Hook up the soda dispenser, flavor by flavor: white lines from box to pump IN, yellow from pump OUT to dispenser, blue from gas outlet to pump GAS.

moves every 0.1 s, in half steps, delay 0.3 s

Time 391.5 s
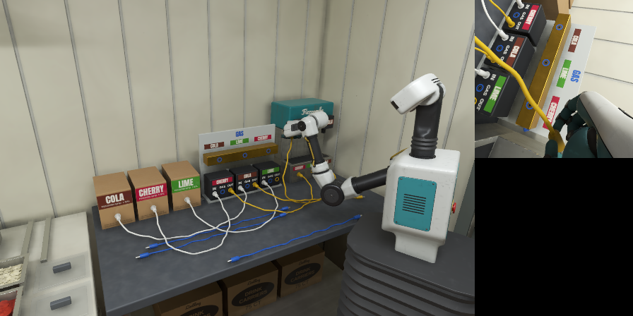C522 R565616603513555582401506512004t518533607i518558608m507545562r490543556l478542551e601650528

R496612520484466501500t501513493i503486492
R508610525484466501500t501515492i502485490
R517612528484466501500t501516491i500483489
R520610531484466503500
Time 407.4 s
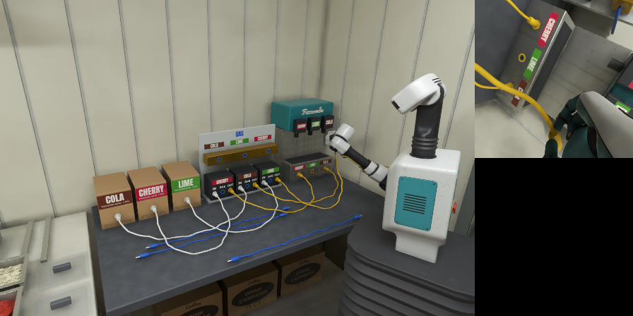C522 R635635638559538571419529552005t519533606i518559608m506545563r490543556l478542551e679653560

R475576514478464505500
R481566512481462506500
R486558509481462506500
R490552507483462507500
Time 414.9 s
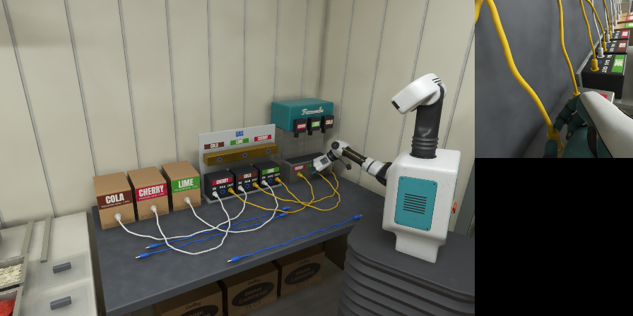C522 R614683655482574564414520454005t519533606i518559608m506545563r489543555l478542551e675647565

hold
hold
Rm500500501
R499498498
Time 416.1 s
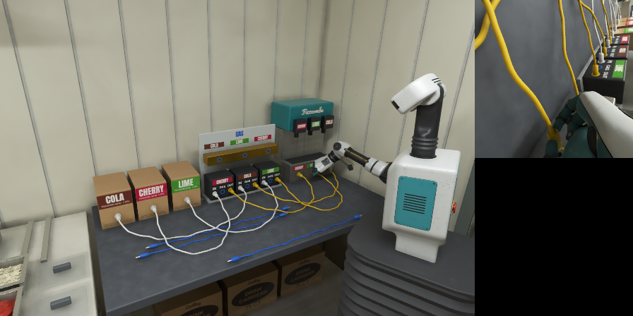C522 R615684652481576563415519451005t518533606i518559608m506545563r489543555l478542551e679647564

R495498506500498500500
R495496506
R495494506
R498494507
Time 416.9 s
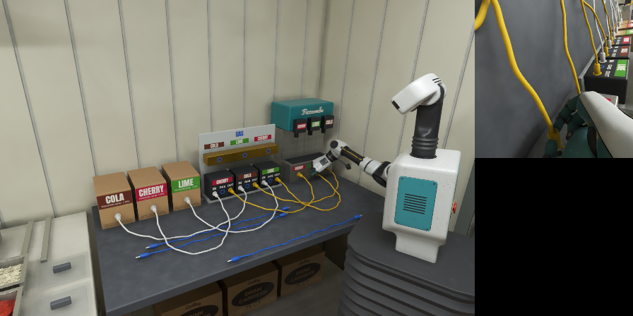C522 R613685654480576562416520449005t519533606i519559607m506545563r489543555l478542551e671647566

Rt500512494
hold
hold
R512496479t500508496i502491495m500500499
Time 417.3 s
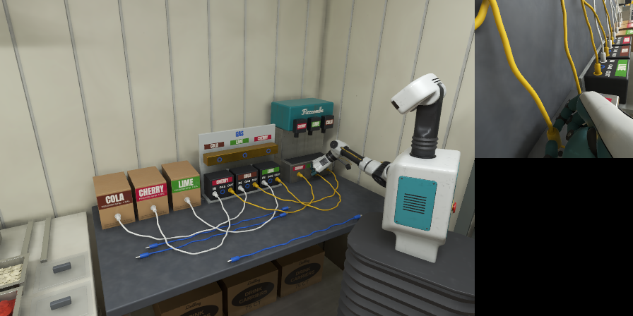C522 R613685655480576561416520449005t518533607i518559608m506545563r489543555l478542551e671647566

R520496464
R517496467
R507494483
hold
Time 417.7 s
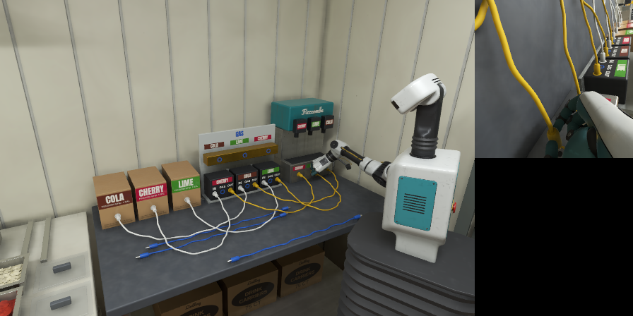C522 R614685654480576562416520449005t517533607i518559608m506545563r489543555l478542551e674647566

hold
hold
R500496500500502500500
R499494503
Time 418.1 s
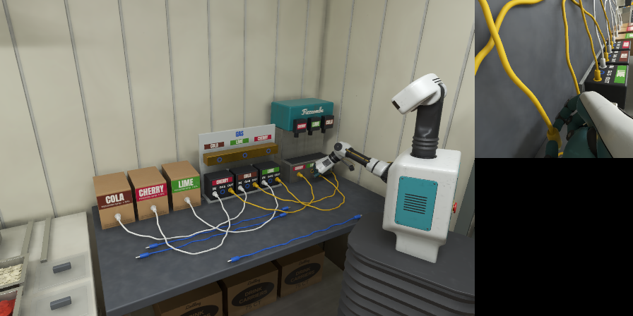C522 R616685650480576562416520449005t517533607i519559608m506545562r489543555l478542551e681647564

R497492505503504501500
R496492508
R496492508503504501500
R495492506
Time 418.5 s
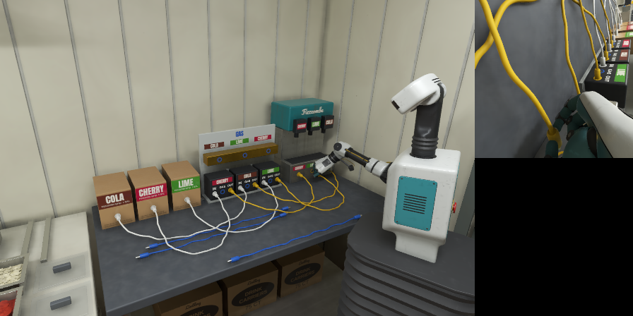C522 R616685650481576562416520449005t517533607i519559608m506545562r489543555l478542551e680647564

R497494505503504501500
R497494505
R498494507503504501500
R498492507
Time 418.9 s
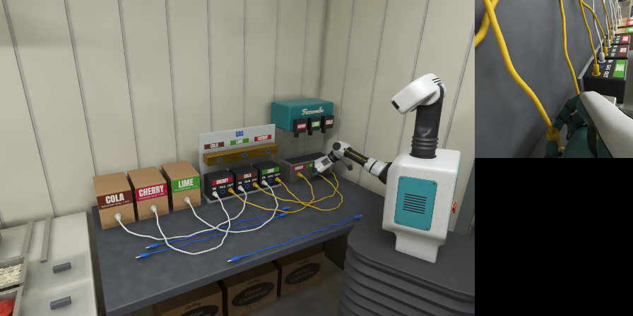C522 R615684652482575563415520452005t517533607i519559608m506545562r489543555l478542551e678647565

R497492505
R497494505
R495496506
R495496506
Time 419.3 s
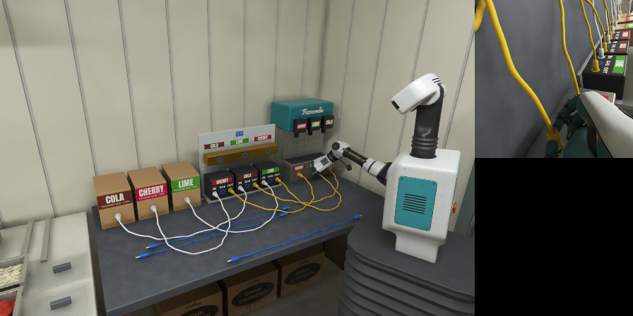C522 R614684654482574564413519454005t517533607i519559608m506545562r489543555l478542551e676647565

R495500504
R495500506
R496498508t501509496i501490495m500500501
R494498508t501511495i502489494
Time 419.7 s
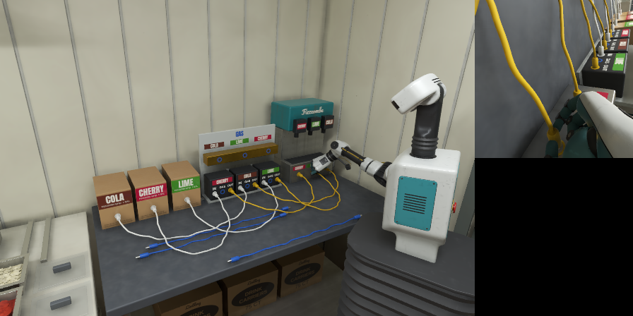C522 R614684656482575564414519454005t517533607i519559608m506545562r489543555l478542551e673647566

R494496508t501513494i502487493
R494496508t501515493i503486492
R501496497t501516492i503485491
Rt501517491i504484491
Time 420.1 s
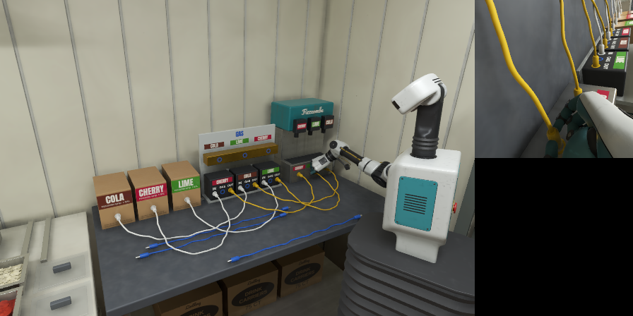C522 R613684657482574564414519454005t518533607i518559608m506545563r489543555l478542551e670647566

Ri503484490
hold
hold
hold
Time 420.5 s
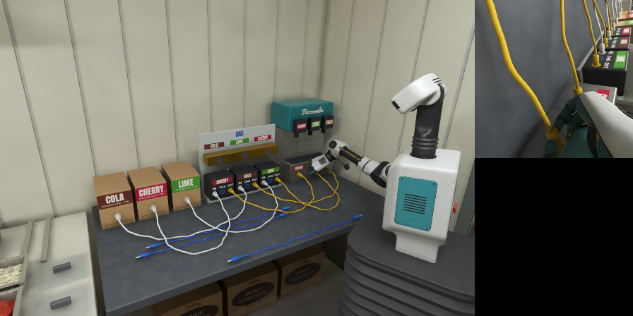C522 R613685658482574565414520454005t519533607i518559608m506545563r489543555l478542551e670647566

R498496501508500504500
R495496506515498508500
R495494512520496510500
R493494517522496510500
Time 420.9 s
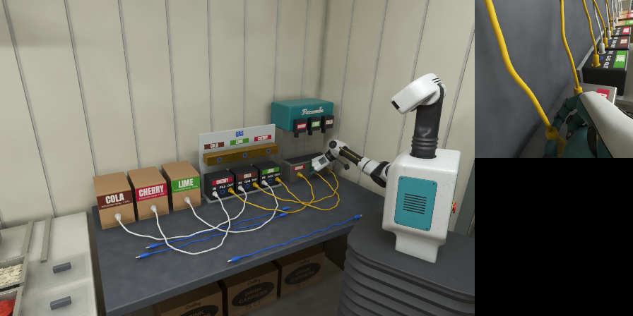C522 R613684658482574565413520454005t519533607i520559608m506545563r489543555l478542551e670647566

R492494519
R492494519
R491494518503500501500
hold
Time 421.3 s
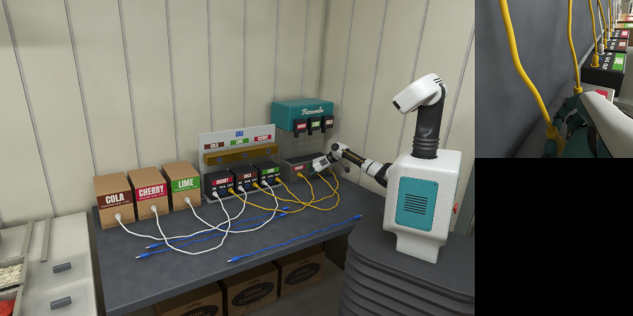C522 R612684659477566571413519454005t520533606i521559608m506545563r489543555l478542551e674648565

hold
hold
R499496503
R501496496t499513494i500487493
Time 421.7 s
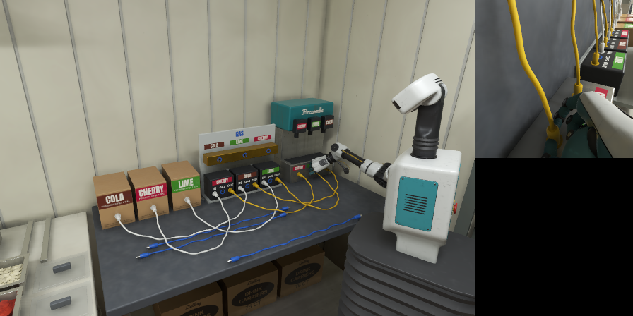C522 R611684660476564573413520454004t520533606i521559608m506545563r489543555l478542550e673648565

R503496495t500504498i500495498
Rt501499500i501501500
Rt501496501i502503500
Rt500494501i501505500
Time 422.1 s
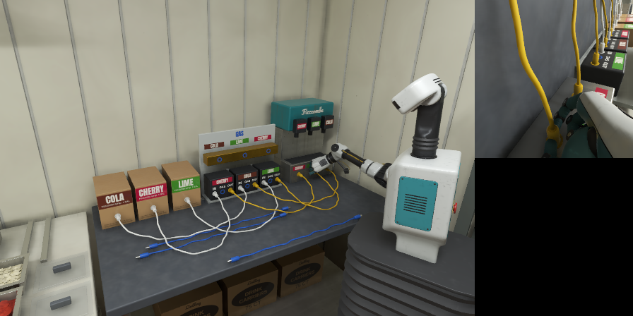C522 R611684660476563573413520454004t519533606i519559608m506545563r489543555l478542551e674648565

Rt500495501
Rt500499499
hold
R501492496t500501499
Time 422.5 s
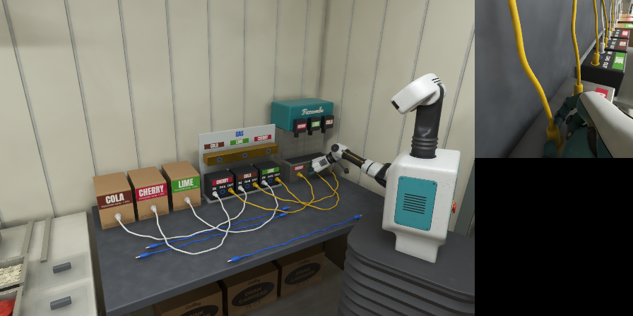C522 R611684660476564573413520454009t520530607i520562608m506545563r489543555l478542551e674648565

R505476488
R506458479500504500500i500501500m500499502r500499502l500499501
R504444467497510499500t498500500i498501500m500498506r500498504l500499502
R492442456495518497500m500498507r501497505l501498506
R474456443492524496500m500499507r500499506l501499503
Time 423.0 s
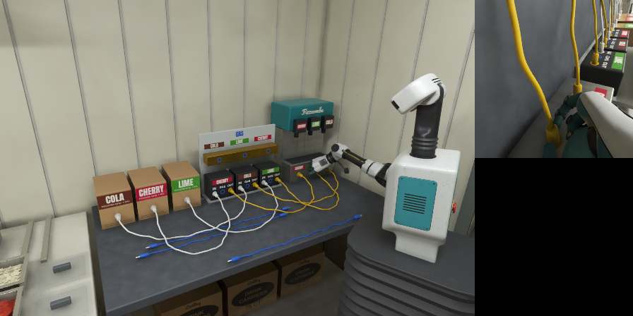C522 R612683660476564573413520455012t520528606i520564608m506545563r489543555l478542551e676648565

R458476434492528496500i499501499m500500506r500499504l501498505
R448490428492532496500l501499504
R445494427492536496500i499500500r500500502
R443494426492536496500r500500502
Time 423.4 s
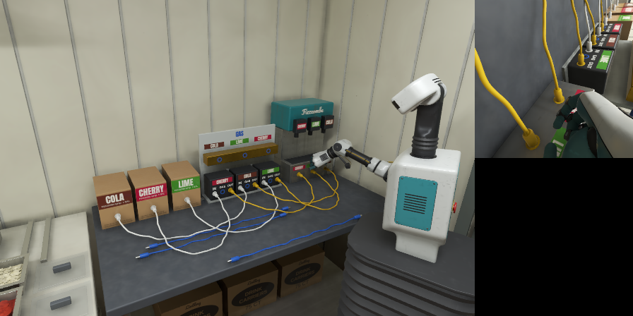C522 R611673652485566574409520463011t518528606i519565608m506543570r490540561l478540555e683647563

R445494425492532496500r500500502l500500501
R455494437495524497500t499500500r500500502
R468494453497516499500
R483496474
